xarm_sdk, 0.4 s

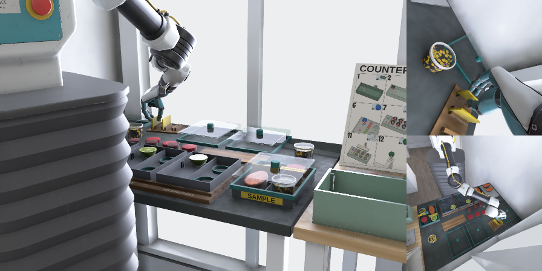R 427 -639 48, 22 -27 -94, 88 48 7, 14, tips 15 32 124, 23 61 126, 6 61 125, -10 40 66, -21 39 60. Base. Camera -847 279 439, 71 -64 -28, -67 -74 -2
arm.set_servo_cartesian([427.5, -638.8, 47.6, 175.6, 19.9, 116.9])
arm.set_gripper_position(123)
arm.move_thumb(14.8, 32.2, 124.4)
arm.move_index(23.5, 61.3, 125.5)
arm.move_middle(5.9, 61.0, 125.3)
arm.move_ring(-10.1, 40.4, 66.2)
arm.move_little(-21.4, 39.1, 59.6)
base.move(0.0, 0.0, 0.0)

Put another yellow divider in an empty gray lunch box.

arm.set_servo_cartesian([427.6, -638.9, 47.6, 175.6, 19.9, 116.9])
arm.set_gripper_position(0)
arm.move_thumb(14.8, 41.3, 124.5)
arm.move_index(23.6, 51.7, 125.7)
arm.move_middle(5.9, 52.3, 125.4)
arm.move_ring(-10.2, 40.4, 66.4)
arm.move_little(-20.7, 39.1, 59.5)
base.move(0.0, 0.1, 0.0)
